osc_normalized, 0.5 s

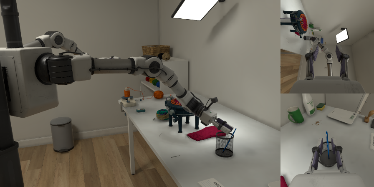R 539 -790 128, -15 -89 -43, -99 16 0, 26. L 717 -62 400, 10 -99 0, -1 0 100, 54. Camera -601 -990 582, 84 49 -24, 50 -87 -4

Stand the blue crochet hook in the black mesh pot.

[0.041, 0.273, 0.316, 0.000, 0.000, 0.000, 0.46, 0.000, 0.000, 0.000, 0.000, 0.000, 0.000, -0.12]
